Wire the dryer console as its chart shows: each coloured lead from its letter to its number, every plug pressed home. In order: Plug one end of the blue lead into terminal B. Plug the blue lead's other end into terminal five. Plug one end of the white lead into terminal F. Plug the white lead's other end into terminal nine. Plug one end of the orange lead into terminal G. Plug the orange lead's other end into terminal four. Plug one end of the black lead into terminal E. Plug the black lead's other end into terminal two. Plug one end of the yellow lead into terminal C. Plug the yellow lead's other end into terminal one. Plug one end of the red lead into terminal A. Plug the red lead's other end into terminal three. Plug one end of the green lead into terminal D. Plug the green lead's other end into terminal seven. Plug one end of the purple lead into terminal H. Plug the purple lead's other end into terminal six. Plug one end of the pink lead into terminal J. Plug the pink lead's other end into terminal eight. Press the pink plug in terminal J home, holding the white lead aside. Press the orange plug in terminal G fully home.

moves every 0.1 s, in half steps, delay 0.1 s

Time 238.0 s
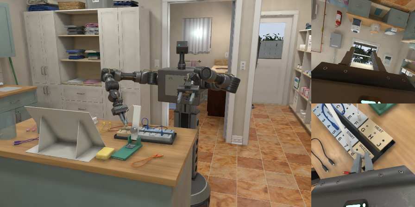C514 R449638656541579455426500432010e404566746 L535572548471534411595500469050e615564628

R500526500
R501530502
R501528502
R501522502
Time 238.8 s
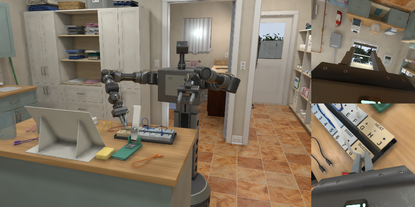C514 R449641656541579455426500433010e403569746 L535572548471534411595500469050e615564628

hold
R501500502501500502511
hold
hold
hold
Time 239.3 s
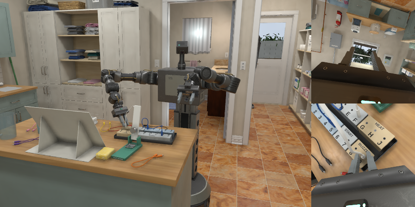C514 R449641656541579455426500433021e404569746 L535572548471534411595500469050e615564628

R500498500
R498496501
R499484503e500486504
R495468504e500476509
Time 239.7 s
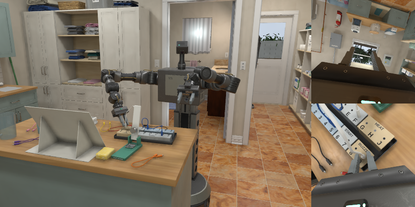C514 R448640656541580455426500433021e404568746 L535572548471534411595500469050e614564628

R491442510e500466515
R486420517e496460530
R482402523e498450536
R478390525e500446539
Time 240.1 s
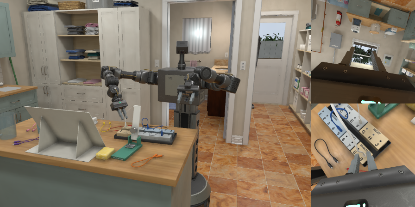C514 R446627659541580455426500433021e403562749 L535572548471534411595500469050e614564628

R481382521e504446533
R486376517e509440526
R491372510e516436517
R497372503e522434506
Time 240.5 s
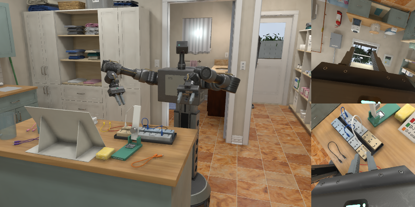C514 R442602663541579455426499433021e404550757 L535572548471534411595500469050e615564628

R502370499e527434497
R507374495e533432490
R521388489499498498500e534440483
R544412476496494495500e532454473
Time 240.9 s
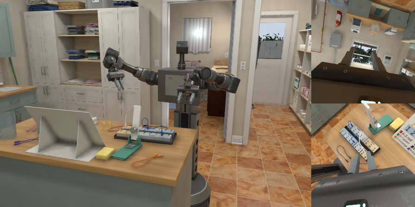C514 R443576663541579455426500433021e409537757 L535572548471534411595500469050e615564628

R570444461495492493500
R594472446492490492500
R608490438490490491500
R616498436489490490500
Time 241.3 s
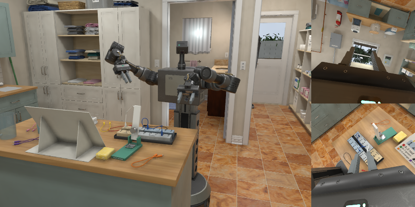C514 R459565654547575454430500428021e415530749 L535572548471534411595500469050e614564628

R608498442491490489500e523512438
R592498451491492489500e522508447
R567498464492494492500
R540500481496496495500
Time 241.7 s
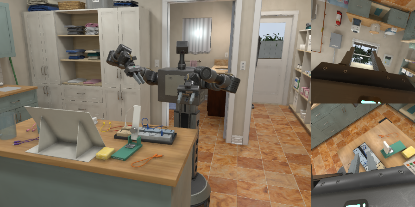C514 R480565643555569453435500424021e420532736 L535572548471534411595501469050e614564628

R516500491
hold
hold
hold
